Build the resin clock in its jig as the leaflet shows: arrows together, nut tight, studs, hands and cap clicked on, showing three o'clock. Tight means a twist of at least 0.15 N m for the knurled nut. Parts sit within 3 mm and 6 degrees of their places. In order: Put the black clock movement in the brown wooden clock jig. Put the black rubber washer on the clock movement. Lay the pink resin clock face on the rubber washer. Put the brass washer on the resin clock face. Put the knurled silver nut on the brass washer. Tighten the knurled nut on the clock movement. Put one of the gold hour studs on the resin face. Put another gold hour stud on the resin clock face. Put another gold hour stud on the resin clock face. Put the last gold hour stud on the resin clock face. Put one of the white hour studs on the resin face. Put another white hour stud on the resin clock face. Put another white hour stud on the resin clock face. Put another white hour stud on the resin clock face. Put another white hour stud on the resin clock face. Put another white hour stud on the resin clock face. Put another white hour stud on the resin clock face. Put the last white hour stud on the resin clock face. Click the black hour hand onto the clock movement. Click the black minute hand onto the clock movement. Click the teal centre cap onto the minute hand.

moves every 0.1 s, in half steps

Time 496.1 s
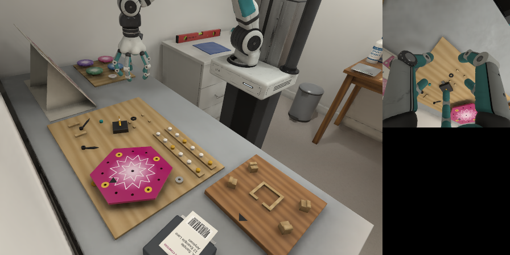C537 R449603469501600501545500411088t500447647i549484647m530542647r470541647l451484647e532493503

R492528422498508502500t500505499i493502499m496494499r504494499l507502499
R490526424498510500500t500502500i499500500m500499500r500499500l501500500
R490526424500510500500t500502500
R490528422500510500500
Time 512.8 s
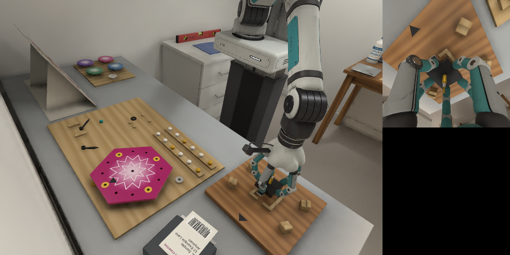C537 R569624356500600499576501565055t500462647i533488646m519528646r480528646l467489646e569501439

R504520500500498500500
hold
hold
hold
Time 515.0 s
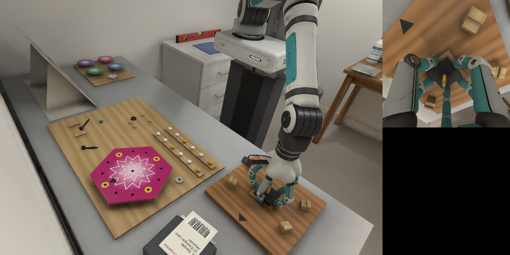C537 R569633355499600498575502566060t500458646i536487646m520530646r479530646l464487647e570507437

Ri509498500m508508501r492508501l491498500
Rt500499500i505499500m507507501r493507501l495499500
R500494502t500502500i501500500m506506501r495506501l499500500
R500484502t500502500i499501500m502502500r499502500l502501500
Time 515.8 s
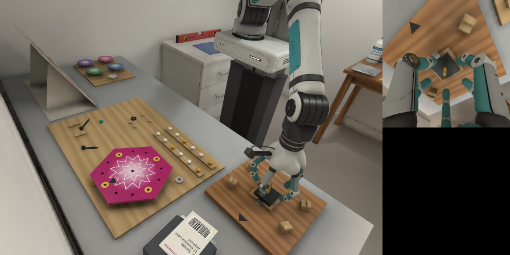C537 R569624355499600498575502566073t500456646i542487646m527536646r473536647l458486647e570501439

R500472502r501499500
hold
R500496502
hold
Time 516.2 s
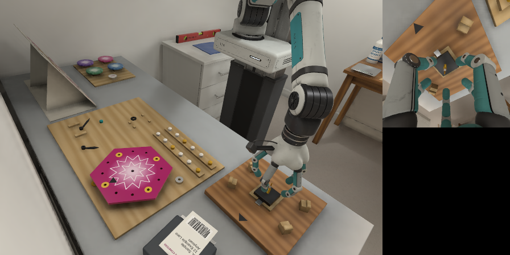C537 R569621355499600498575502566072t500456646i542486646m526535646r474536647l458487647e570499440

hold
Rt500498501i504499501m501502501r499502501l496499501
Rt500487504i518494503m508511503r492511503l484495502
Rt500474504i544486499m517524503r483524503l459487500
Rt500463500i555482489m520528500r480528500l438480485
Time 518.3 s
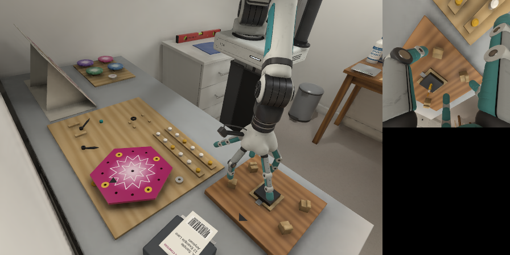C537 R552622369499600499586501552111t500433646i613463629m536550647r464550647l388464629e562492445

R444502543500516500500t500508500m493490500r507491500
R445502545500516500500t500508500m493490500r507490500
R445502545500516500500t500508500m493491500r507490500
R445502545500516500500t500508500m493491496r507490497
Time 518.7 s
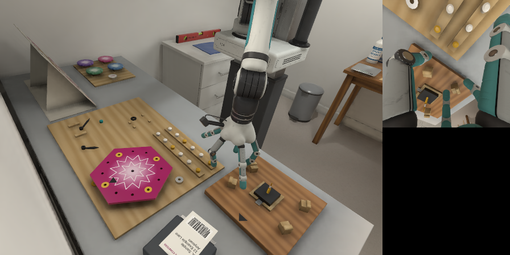C537 R540623378500600498591501541085t500443646i613463629m528538647r472539647l388464629e556488449

R442502543500516500500t500509500m493491492r507491493
R444502543500516500500t500510500m494491490r506491489
R445502545502516500500t500510499m494492490r506491489
R445502545502518502500t500511494m494492493r506492492
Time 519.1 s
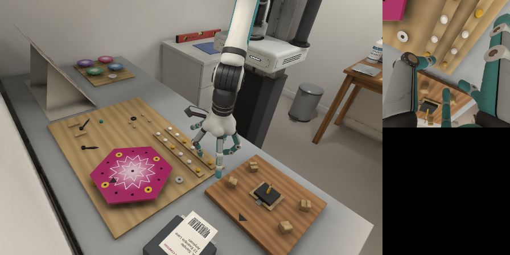C537 R528624387500600499596500529058t500455646i613463629m519527635r481527635l388464629e549486452

R445502545500518502500t500511490m494492496r506492496
R445502545500516500500t500511488m498497499r502497499
R444502543500516500500t500510492m498497500r502497500
R444504543500516500500t500510496m499498500r501498500
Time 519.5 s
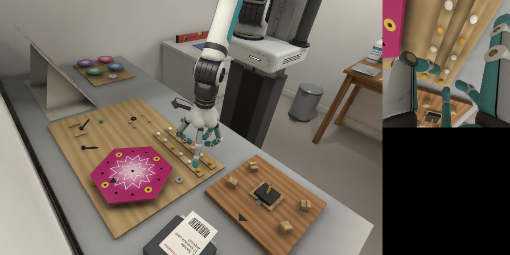C537 R516625396500600499599501517039t500470633i613463629m515522633r485521633l388464629e543484456

R444502543500516500500t500505501m500499500r500499500
R445502545500516500500t500497502i498501502m498497499r502498499l502500502
R445502545500516500500t500494500i499500500m499499500r501499500l500499500
R445502545500516500500t500499498i500500499
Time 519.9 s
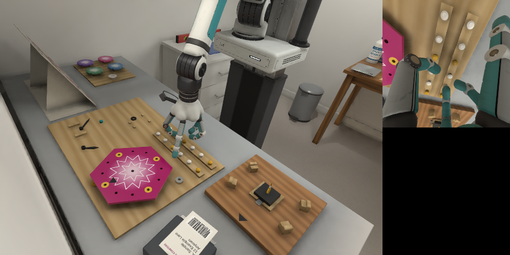C537 R504626405500600499600500505037t500469634i611464631m514519632r486520632l388463630e537483460

R445502545500516500500t500505498i501500499l499500499
R445504545500516502500t500504499
R444504543502516502500t500503500
R444502543502516500500t500501500l499500499
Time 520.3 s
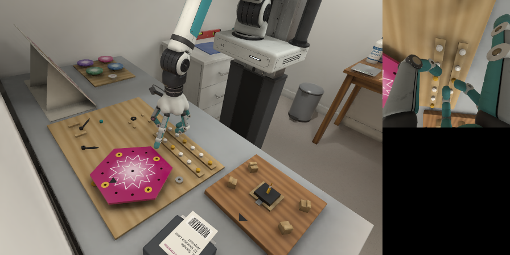C537 R492627414500600500600500493034t500473633i613464629m514520633r486520632l389464631e530484464

R444502543500518500500t500503499i497501503m499498499r501498499l501500500
R445502545500518500500t500502500i501500500m501500500r499500500l498499498
R445502545500516500500m500501500r500501500l497499497
R445502545500516500500
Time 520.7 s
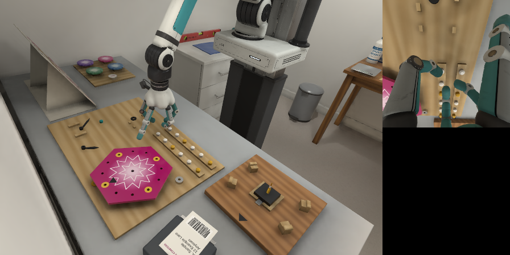C537 R480628423500600499598500481033t500475633i612464630m514520632r486520632l389464631e523485468

R445504545500516502500
R444504543500516502500i501499499
R444502543500516500500
R445502545500516500500
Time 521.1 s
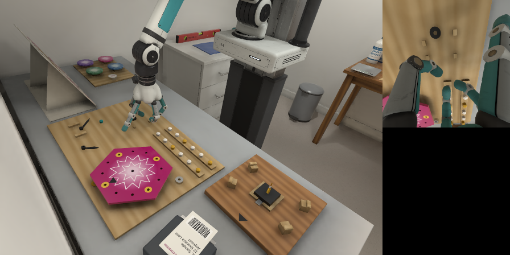C537 R468629432500600499595500469033t500475633i613463629m514520633r486520632l389464631e517486473

R445502545500516500500
R444502543500516500500
R448504541500516500500
R456502535502514502500
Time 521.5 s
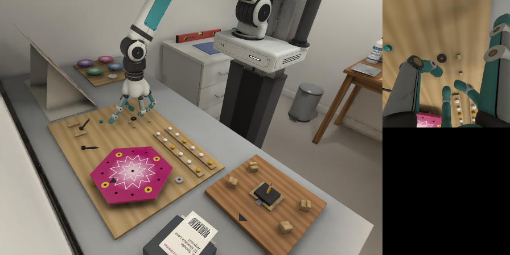C537 R457630441500600499591499458033t500475633i613463629m514520633r486520632l389464631e511489478

R466504528502510502500
R475506521500508500500
R487510515
R494510506
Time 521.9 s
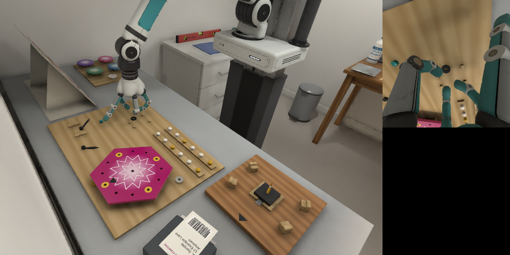C537 R452632445501600500589499454033t500475633i613463629m514520633r486520632l389464631e508491480

R498508502
hold
hold
hold
R502510500
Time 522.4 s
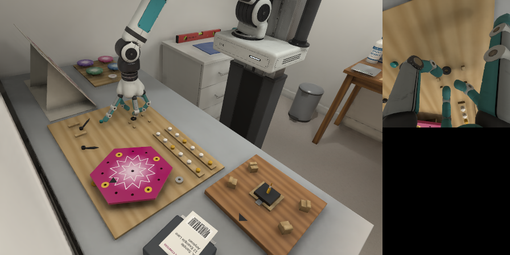C537 R452633445500600500589500454033t500475633i613463629m514520633r486520632l389464631e507492480

R502524500
R502534502
R502536502
R502530502
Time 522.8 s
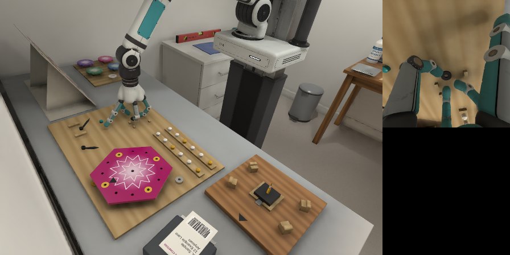C537 R452640445501600500589500454033t500475633i613463629m514520633r486520632l389464631e505496478

R502518502
R500508502
hold
Rm501500501r499500501
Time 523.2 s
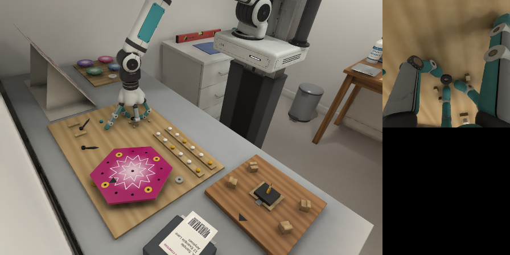C537 R452642444500600500589500454032t500476632i613463629m514520632r486520632l389464631e504498477

hold
Rt500501501m500499501r500499501
Rt500504501m498496501r502496501
hold
Rt500504500m497496500r502496500
Rt500504500m497496500r503496500
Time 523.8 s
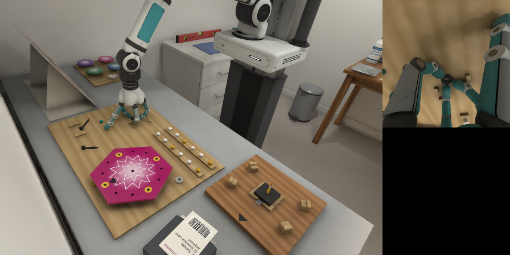C537 R452642444500600500589500454023t500481632i613463629m511516632r489516632l389464631e504498477

Rt500504500m497496500r503496500
Rt500504501r502496501
Rt500499500m500500501r499500500
Rt500501499i498501501m499499499r501499499l500500499
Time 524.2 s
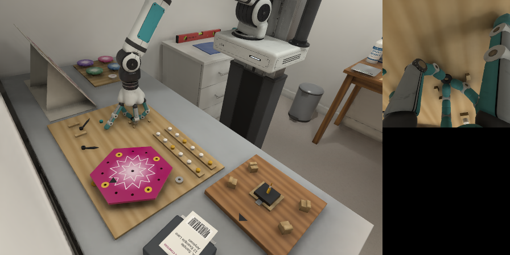C537 R452642444500600500589500454018t500483632i613463629m510514632r490514632l389464631e504498477

Rt500502498i495502505m499498498r501498498l503501503
Ri494502505l505502504
Ri494502505l505502504
Ri493502506l506502505
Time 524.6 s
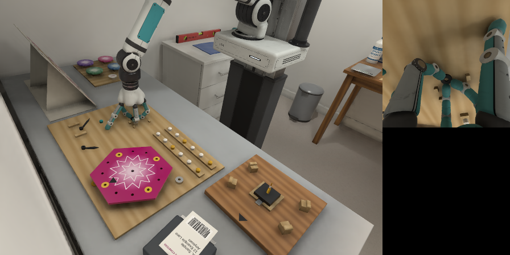C537 R452642444500600500589500454018t500483632i608465634m510514632r490514632l392465633e504498477

hold
Rl506502505
Ri495502504
R502500502m498498499
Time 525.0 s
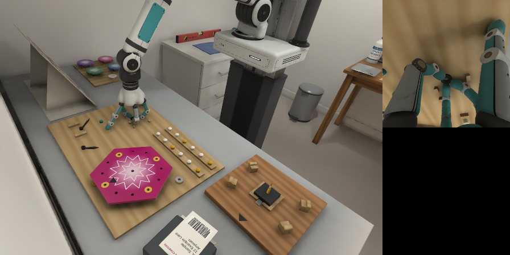C537 R452642444500600500589500454017t500483632i607465634m510513632r490513632l393466634e504498477

R502496502
R504490502
R504484502t500503499r502498499
R502480502
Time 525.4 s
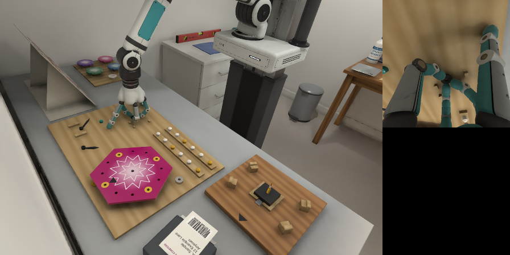C537 R452640444500600500589500454017t500483632i601468639m510513632r490513632l397467638e505496478

R500478504t500503498
R500478504i501499499
R500478502
R502484500
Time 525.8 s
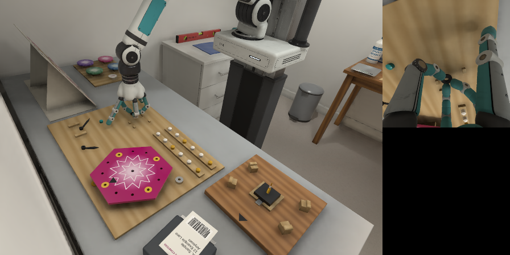C537 R452635445500600500589500454017t500484632i599468640m510513632r490514632l397467638e506494479

hold
R500498502
hold
R502498502
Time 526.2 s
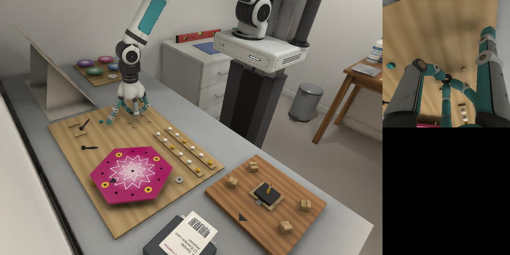C537 R452635445500600500589500454017t500484632i599468641m510513632r490514632l397467638e506493479

R512496493
R523494485
R542492470
R561490454
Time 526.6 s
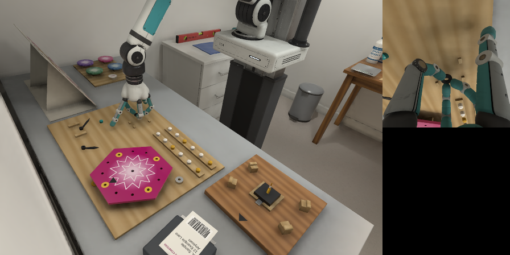C537 R459634440500600500589500454017t500484632i599468641m510513632r490514632l397467638e509492477

R577488443
R583486437
R587486437
R587486437
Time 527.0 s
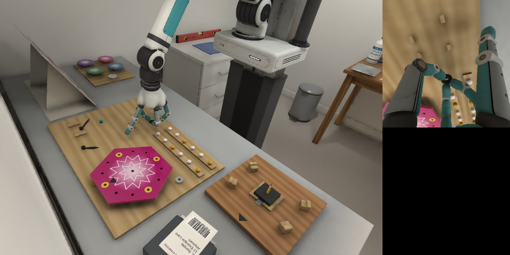C537 R476631426500600500589500454017t500484632i599468641m510513632r490514632l397467638e518488470

R587486437
R587486437
R584484435
R585486437
